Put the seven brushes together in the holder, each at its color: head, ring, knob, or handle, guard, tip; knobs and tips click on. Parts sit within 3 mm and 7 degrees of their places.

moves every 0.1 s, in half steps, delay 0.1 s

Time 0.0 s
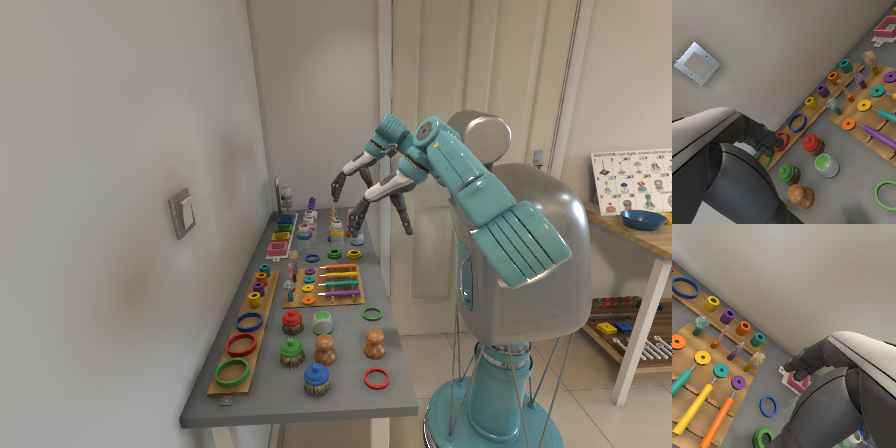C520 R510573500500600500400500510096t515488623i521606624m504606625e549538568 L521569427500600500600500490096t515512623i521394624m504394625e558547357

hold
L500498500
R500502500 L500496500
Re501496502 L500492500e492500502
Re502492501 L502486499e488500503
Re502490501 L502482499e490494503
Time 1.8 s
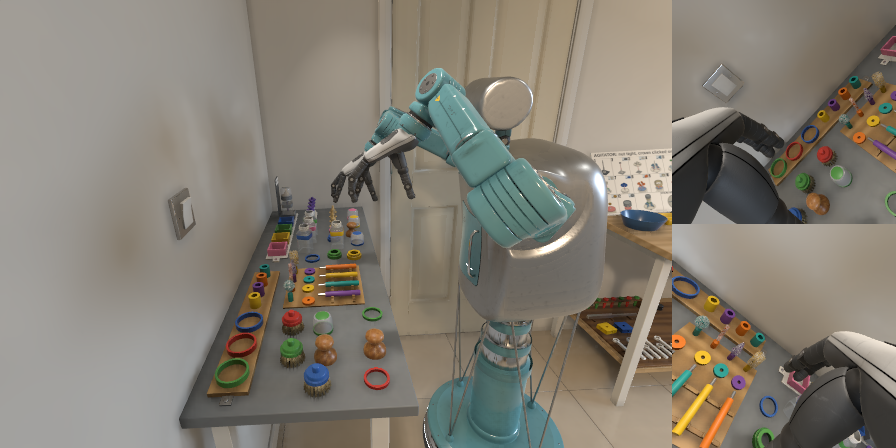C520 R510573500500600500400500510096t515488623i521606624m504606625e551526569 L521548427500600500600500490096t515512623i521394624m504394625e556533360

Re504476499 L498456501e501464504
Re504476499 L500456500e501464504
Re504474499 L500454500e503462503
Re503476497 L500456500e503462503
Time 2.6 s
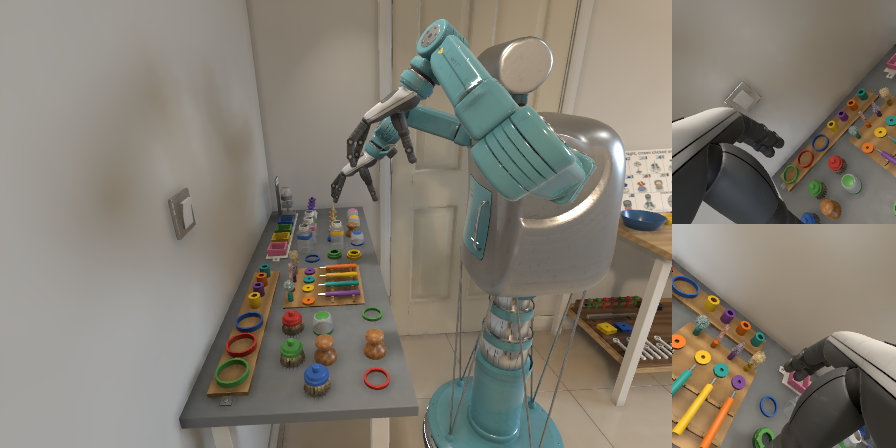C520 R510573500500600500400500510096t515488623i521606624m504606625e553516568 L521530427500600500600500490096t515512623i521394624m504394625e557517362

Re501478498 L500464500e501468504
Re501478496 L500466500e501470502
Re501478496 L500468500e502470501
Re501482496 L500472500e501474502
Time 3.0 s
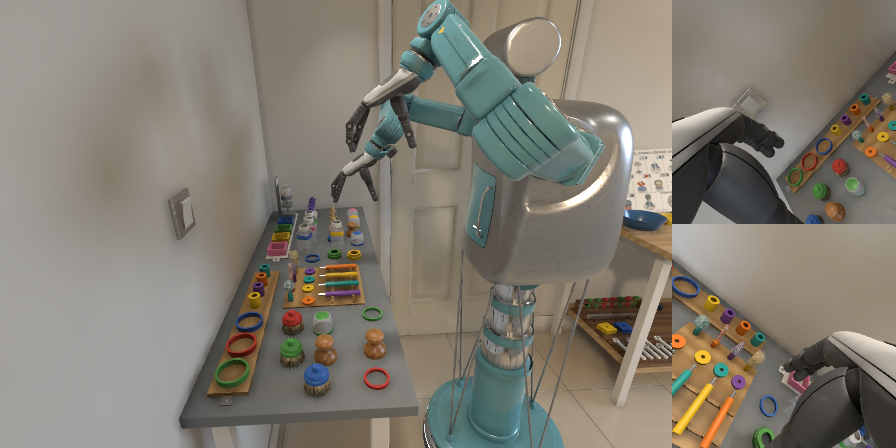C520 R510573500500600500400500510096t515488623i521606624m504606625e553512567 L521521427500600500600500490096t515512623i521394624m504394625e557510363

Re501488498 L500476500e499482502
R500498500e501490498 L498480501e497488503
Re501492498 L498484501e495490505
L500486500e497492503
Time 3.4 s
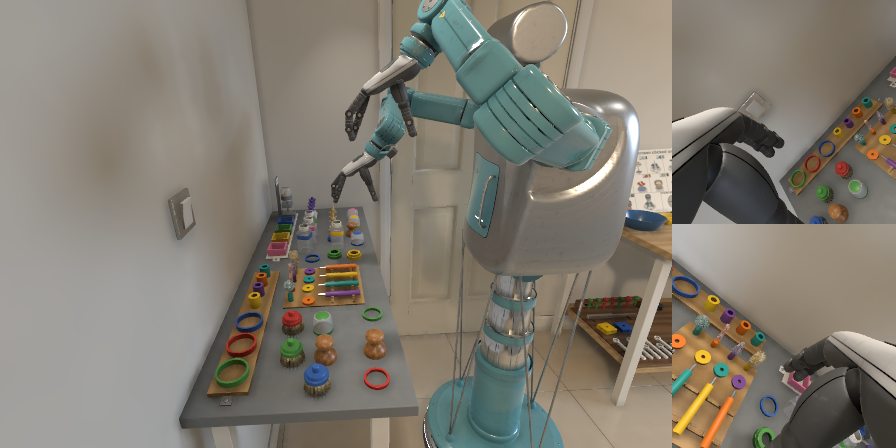C520 R510573500500600500400500510096t515488623i521606624m504606625e553509567 L521516427500600500600500490096t515512623i521394624m504394625e557506363

L500490500e495498504
R500498500 L500494500e495502504
hold
hold
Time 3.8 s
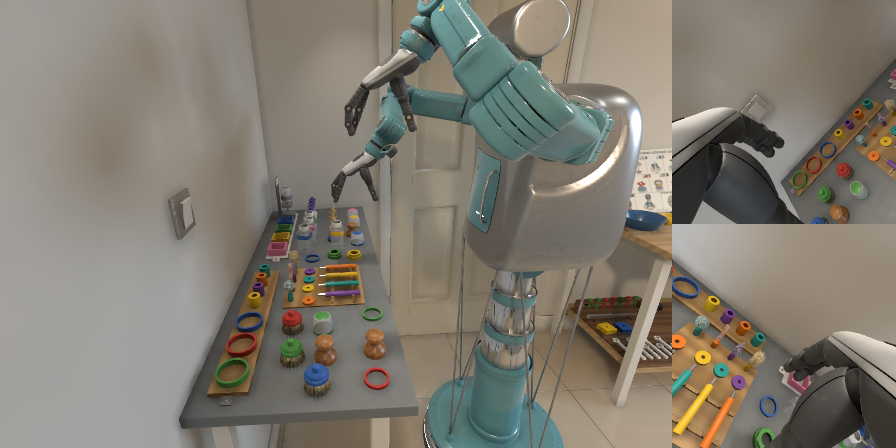C520 R510573500500600500400500510096t515488623i521606624m504606625e553507566 L521514427500600500599500490096t515512623i521394624m504394625e556505364

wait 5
Ri501500500m501500500
Ri502500500m502500500
hold
hold
hold
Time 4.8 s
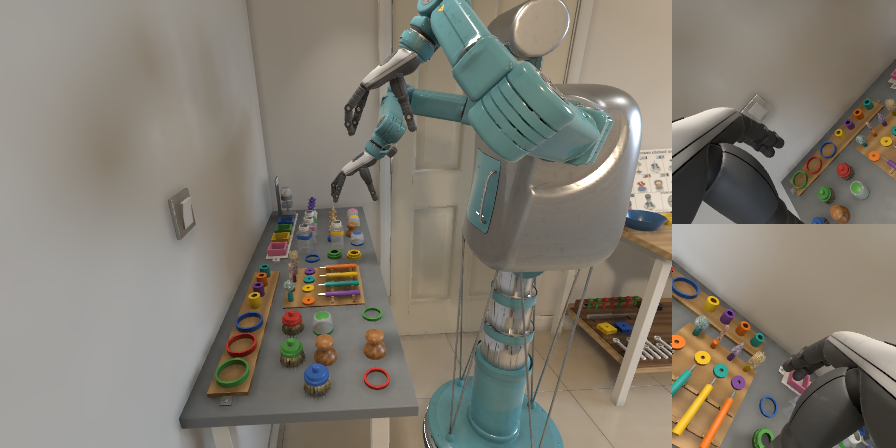C520 R510573500500600500400500510096t515488623i523606624m506606625e553507567 L521514427500600500600500490096t515512623i521394624m504394625e556505364

Ri501500500
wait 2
B502502506
B506506517
B510511530
B513516541
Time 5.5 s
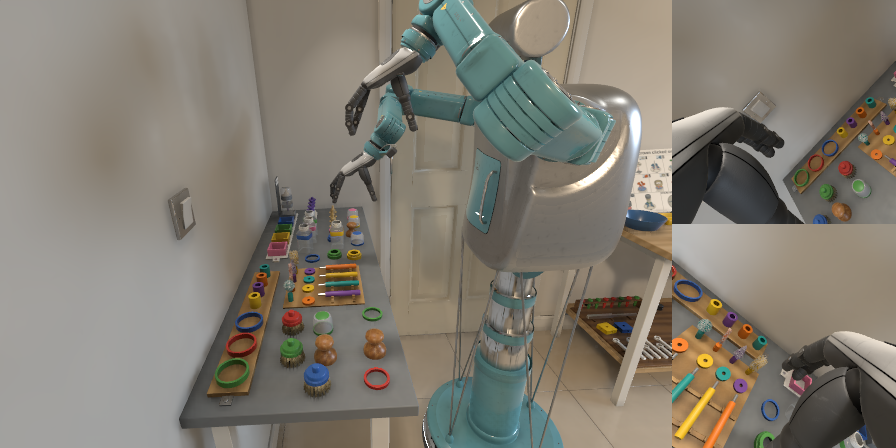C520 R508572497500600500400500507096t515488623i524605624m506606625e550507564 L521514424500600500600500492096t515512623i521394624m504394625e557505362

B516520551
B518523559
B520526566
B522528572
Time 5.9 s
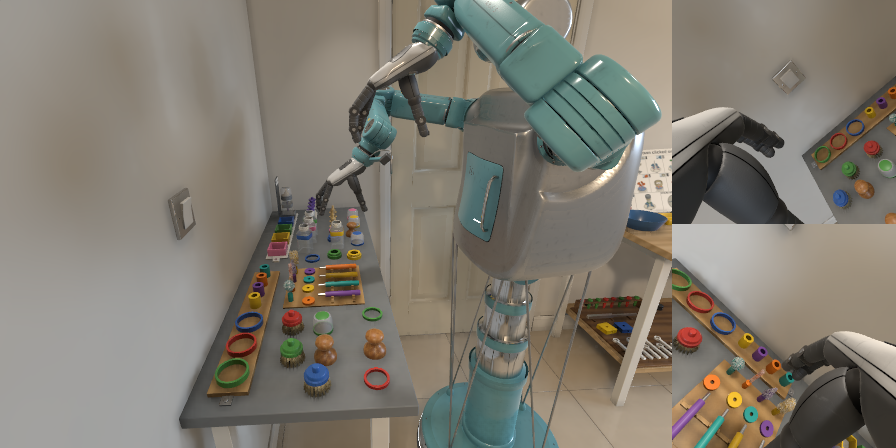C520 R499573471500600500400500492096t515488623i524605624m506606625e530507544 L522514401500600500600500507096t515512623i521394624m504394625e568505345

B523529575
B523530576
B523529574
B522528571
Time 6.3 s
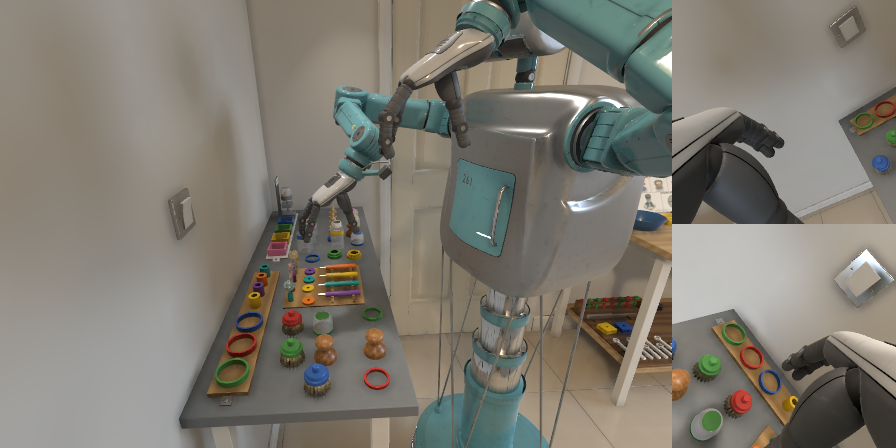C520 R492573430500600500405500470096t515488623i524605624m506606625e506507508 L531514367500600500595500530096t515512623i521394624m504394625e588505323

B520526566
B518523560
B516519551
B513516541
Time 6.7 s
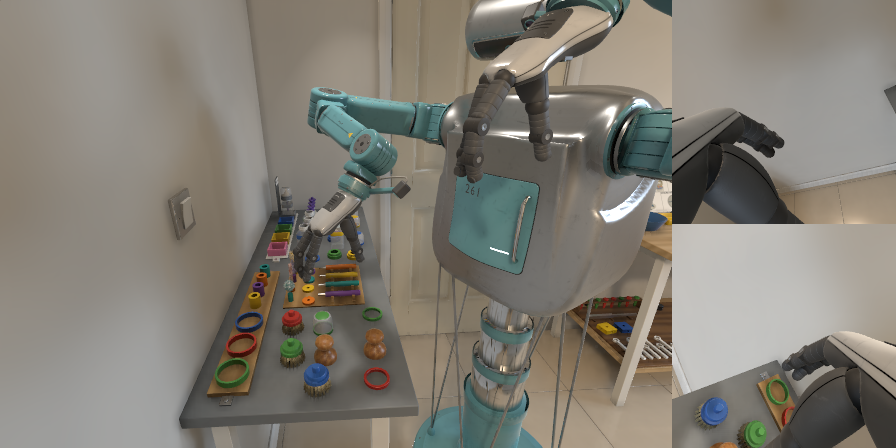C520 R494573392500600500413500451096t515488623i524605624m506606625e492507472 L545514339500600500587500549096t515512623i521394624m504394625e610505308

B509512530
B505507518
B502502507
hold
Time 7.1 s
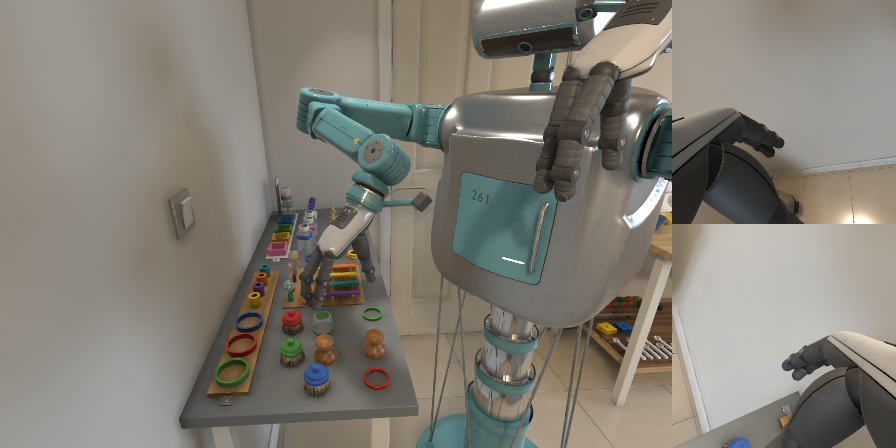C520 R499573374500600500418500443096t515488623i524605624m506606625e488507454 L554514326500600500582500557096t515512623i521394624m504394625e622505302

hold
hold
hold
hold
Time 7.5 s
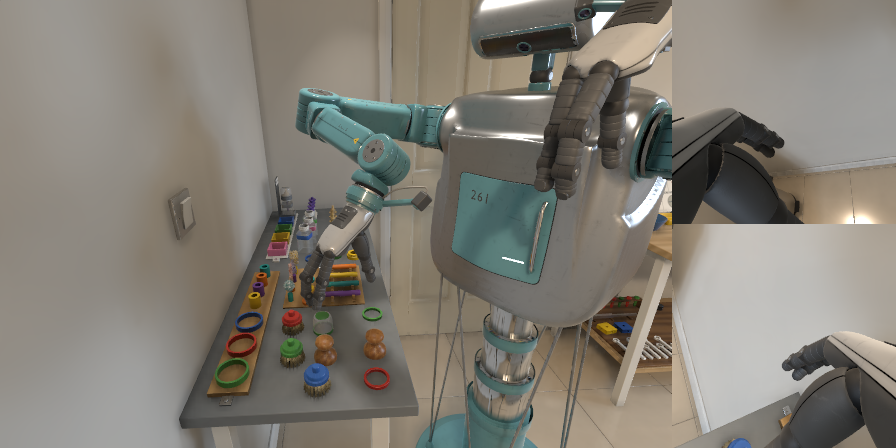C520 R498573375500600500418500443096t515488623i524605624m506606625e488507454 L554514327500600500582500557096t515512623i521394624m504394625e622505302

hold
hold
hold
hold
R502500499
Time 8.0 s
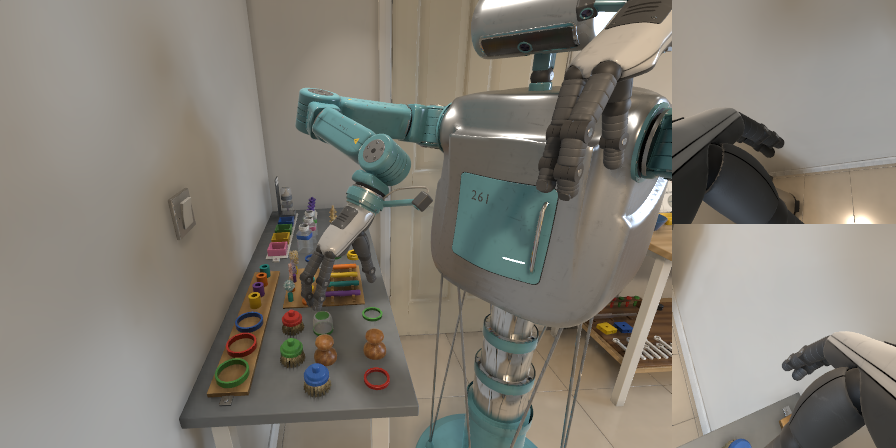C520 R498573375500600500418500443096t515488623i524605624m506606625e488507454 L554514327500600500582500557096t515512623i521394624m504394625e622505302

R506502498499496496500e497512503
R513502496498494492500e494524508
R517502495495492491500e491536513
R517502495495490489500e491548513
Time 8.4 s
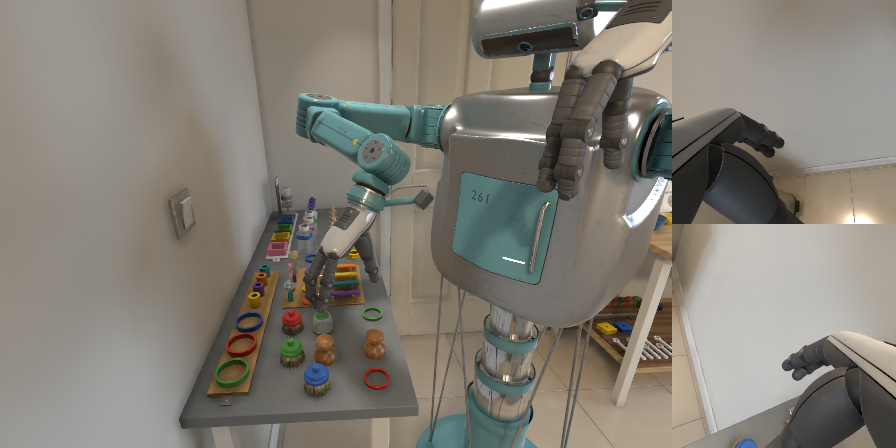C520 R500573374504600499420502440096t515488623i524605624m506606625e488510455 L554514327500600500582500557096t515512623i521394624m504394625e622505302

R517502495494488487500e490560522
R512500499492488488500e491570527
R505498503488488489500e494574537
R495500510488490489500e499580540
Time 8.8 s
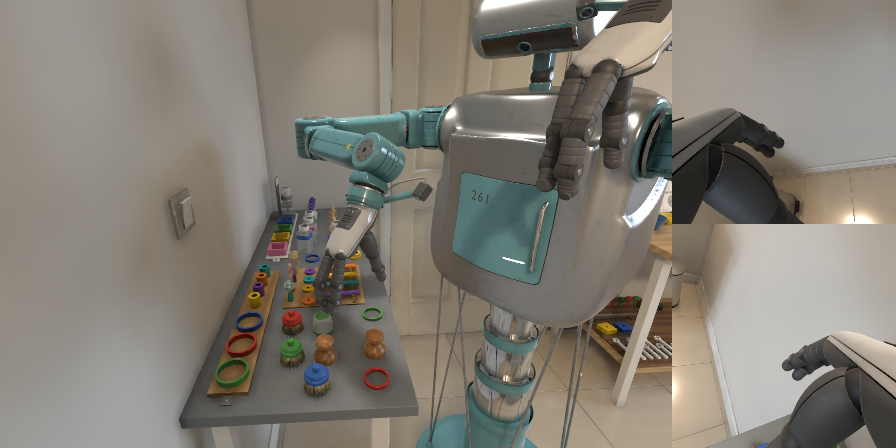C520 R504573373512599495426506433096t515488623i524605624m506606625e486522459 L554514327500600500582500557096t515512623i521394624m504394625e622505302

R482500518488492489500e504584549
R468502528489496491500e510584555
R455506540490500495500e516582562
R445512553494502500500e523576566
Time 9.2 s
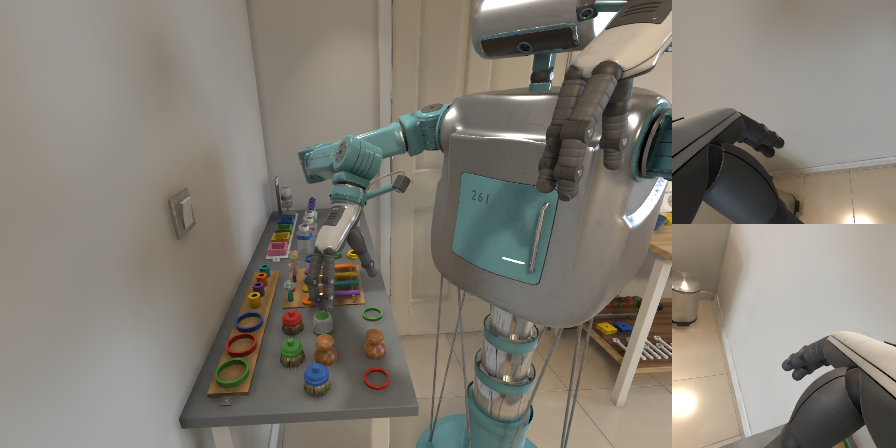C520 R499573378520597487429505430096t515488623i524605624m506606625e486539469 L554514327500600500582500557096t515512623i521394624m504394625e622505302

R436518566497504503500e528570569
R430520576497508505500e533562572
R429524585502508508500e535554573
R433526592507508510500e537542571
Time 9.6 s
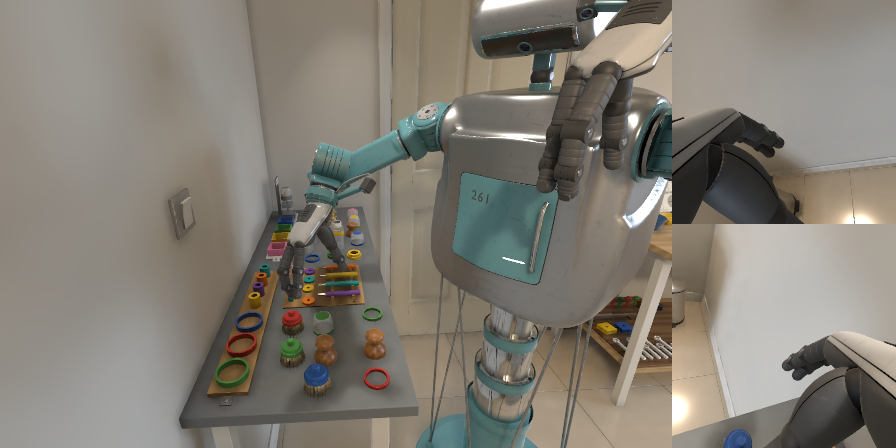C520 R487576390518597484427502432096t515488623i524605624m506606625e492554483 L554514327500600500582500557096t515512623i521394624m504394625e622505302

R438526597510510512500e538532566
R443522598512510511500e537524562
R449518592512508511500e532516555
R460516584513506511500e528510548
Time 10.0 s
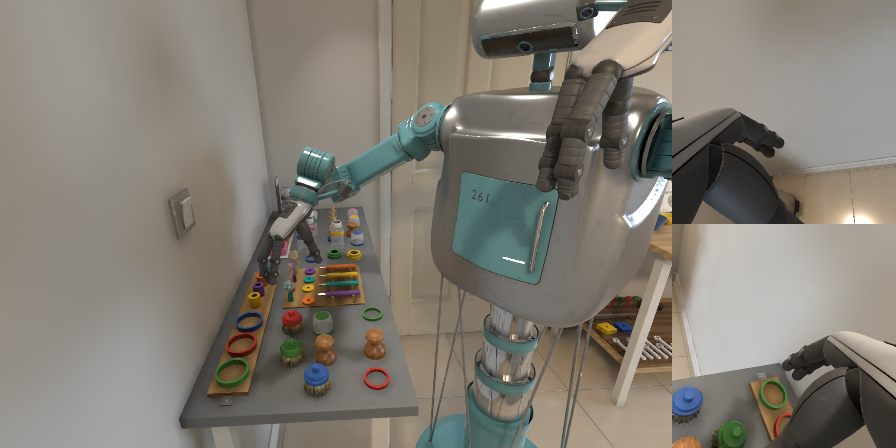C520 R472582413509599490422500437096t515488623i524605624m506606625e500561498 L554514327500600500582500557096t515512623i521394624m504394625e622505302

R467512574513506511500e524506539
R475508559513504509500e519504530
R482506545510502507500e514500521
R489504528e510500514
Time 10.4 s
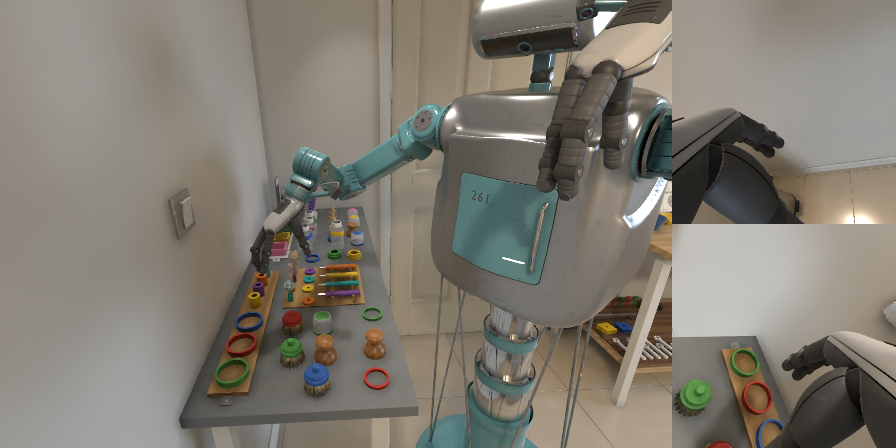C520 R466584426502600497420500440096t515488623i524605624m506606625e505563507 L554514327500600500582500557096t515512623i521394624m504394625e622505302

R496502514502502501500
hold
hold
R499502498i500498501
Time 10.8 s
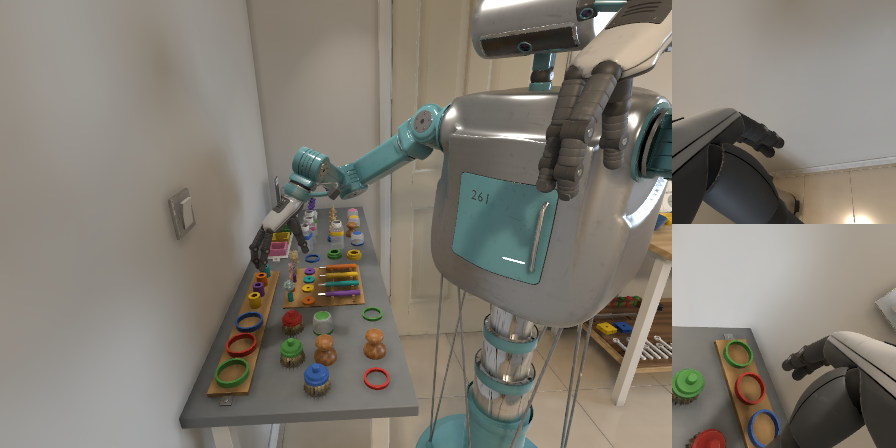C520 R464584430500600500420500441096t515488623i524605624m506606625e506563509 L554514327500600500582500557096t515512623i521394624m504394625e622505302

R500520500t500505501i500491501m500494500
R501542502t500511501i500486501m500488500
R501570504t500512501m500488500
R501590504t500506500i500497499m500495500
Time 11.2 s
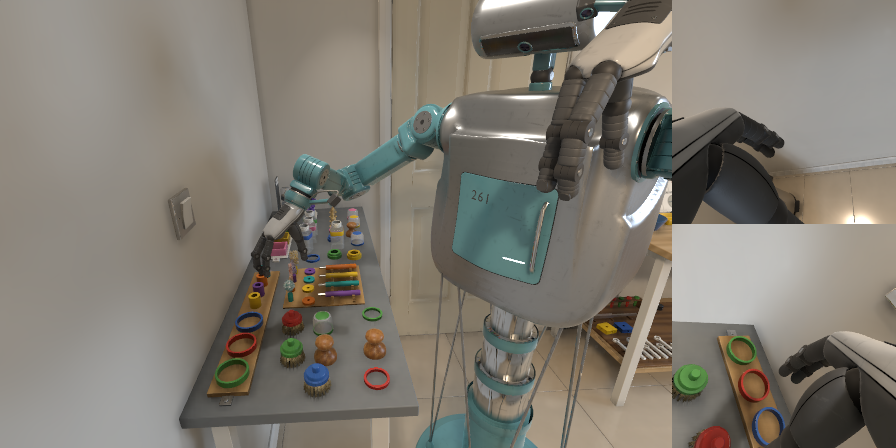C520 R464590430500600500420500440086t515495624i524594626m506598625e508564510 L554514327500600500582500557096t515512623i521394624m504394625e622505302

R501598504t500505500i500499500m500495500
R499594504t500506501i500497500
R499574502t500519501i499489501m500490500
R501550502t500503500i500499500m500499500
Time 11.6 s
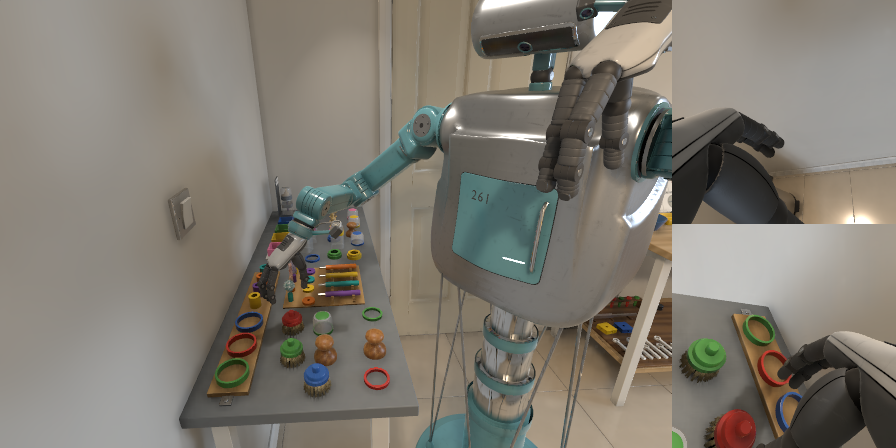C520 R464610431500600500420500440073t515503625i524590625m506592625e514569511 L554514327500600500582500557096t515512623i521394624m504394625e622505302

R500524500t500497499
R500508500t500491499
Ri500503500
hold
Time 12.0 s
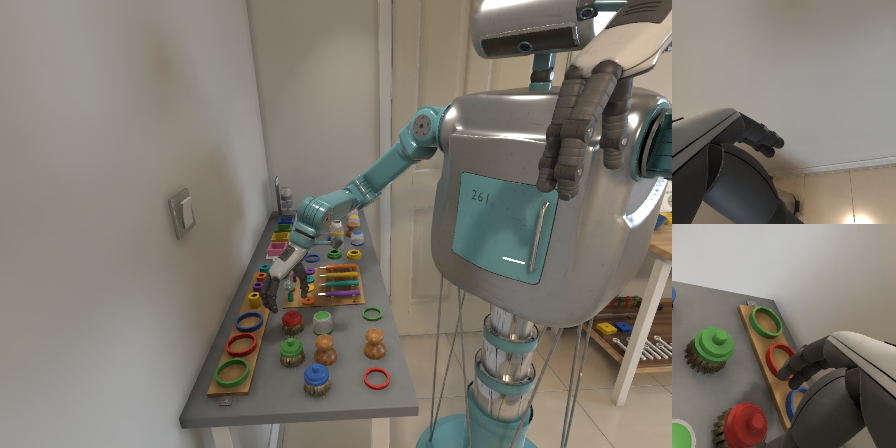C520 R464615431500600500420500440072t515504624i524590625m506591625e516572511 L554514327500600500582500557096t515512623i521394624m504394625e622505302

hold
R500522500t500505500i500496500m500495500
R501546502
R502556501t500505500
R501552502t500505500i500496500m501495500
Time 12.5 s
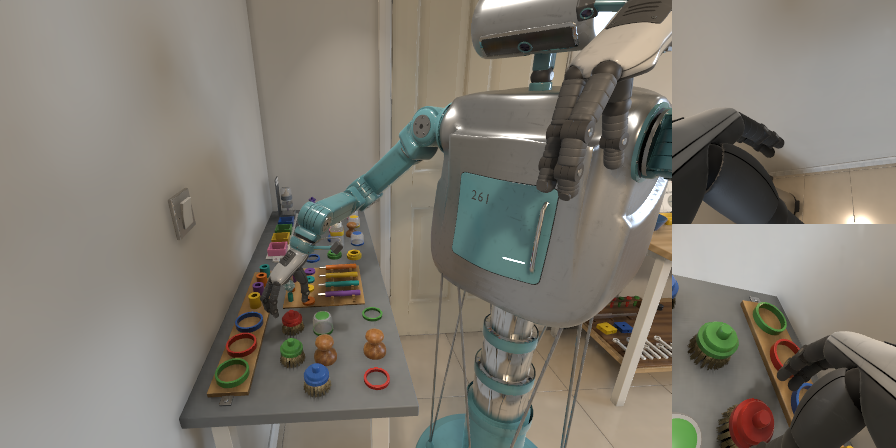C520 R464619431500600500420500441067t515506624i524588626m506588625e518573511 L554514327500600500582500557096t515512623i521394624m504394625e622505302

R500540500t500504500i500496500m501495500
R500524500t500504500i500496500m500495500
R500510500t500504500i500496500m500495500
Rt500504500i500496500m500495500
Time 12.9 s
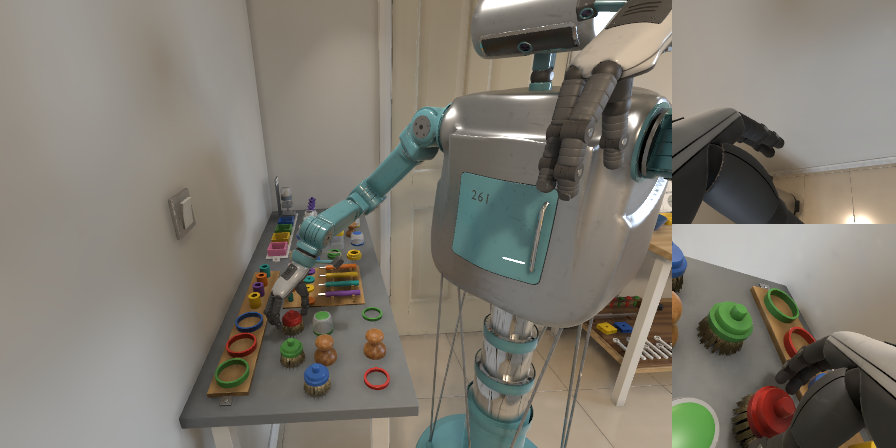C520 R464628431500600500420500440058t515511624i524584626m507583625e520576509 L554514327500600500582500557096t515512623i521394624m504394625e622505302

Rt500504500i500495500m500495500
Rt500504500i500495500m500495500
Rt500504500i500495500m500495500
Rt500499500i500495500m500499500
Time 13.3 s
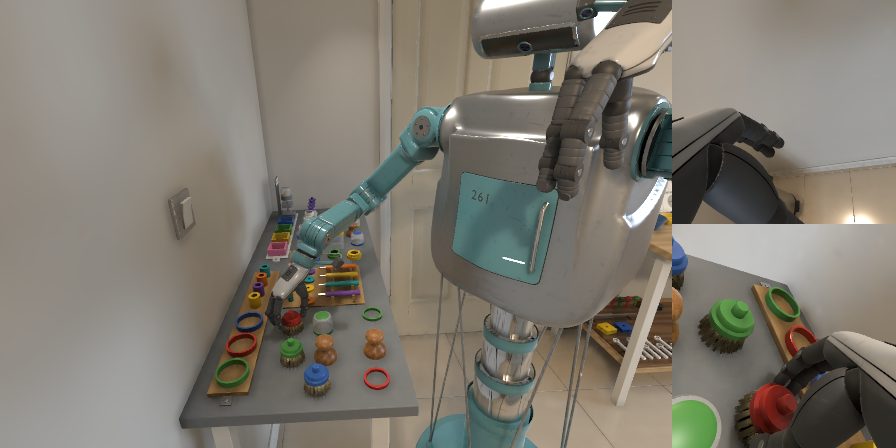C520 R464628432500600500420500440048t515515624i524579626m506577625e520576509 L554514327500600500582500557096t515512623i521394624m504394625e622505302

Ri500495500
Rt500503500i500499500m500498500
Rt500510499i500498499m500495499
Rt501516498i499496499m500493498
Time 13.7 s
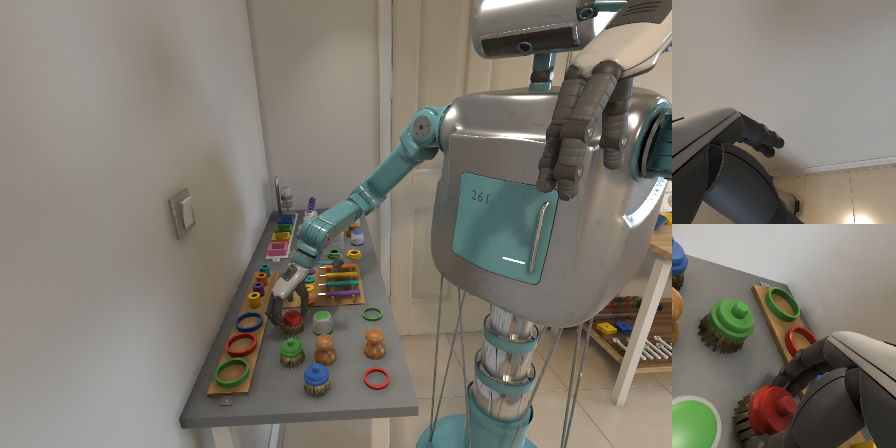C520 R464628432500600500420500440048t515513625i524575626m506576626e520576509 L554514327500600500582500557096t515512623i521394624m504394625e622505302

Ri499494499
R500488500t501515498i499493499m500492498
R500470500
R485456490
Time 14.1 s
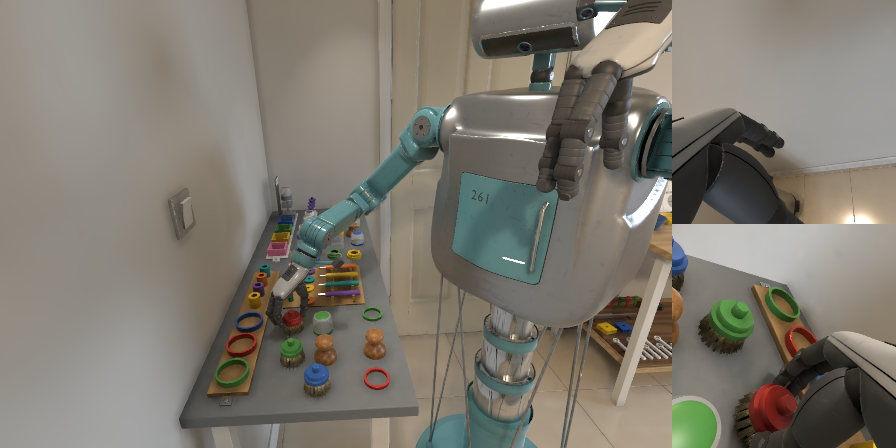C520 R464627432500600500420500440045t516516624i524576625m507575625e520575509 L554514327500600500582500557096t515512623i521394624m504394625e622505302

R461452474
R438464459
R422482447
R418496445
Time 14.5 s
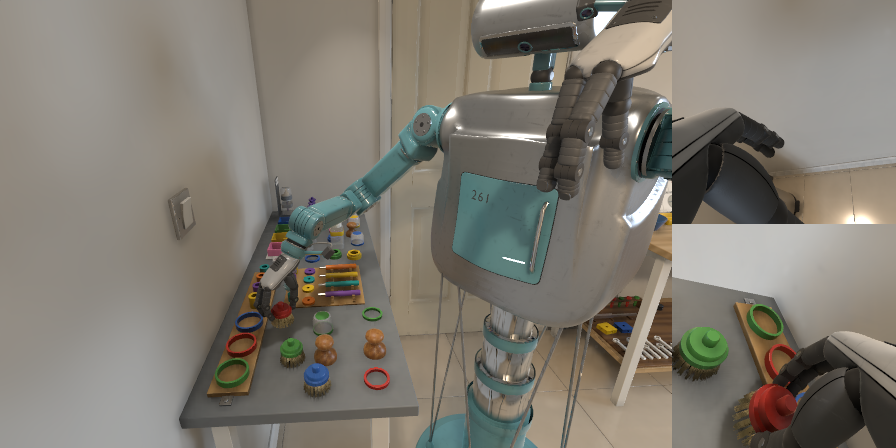C520 R457619427500600500420500441044t516516624i524575625m507575625e514574504 L554514327500600500582500557096t515512623i521394624m504394625e622505302

R418500445
R430500453
R448498465
R469500480
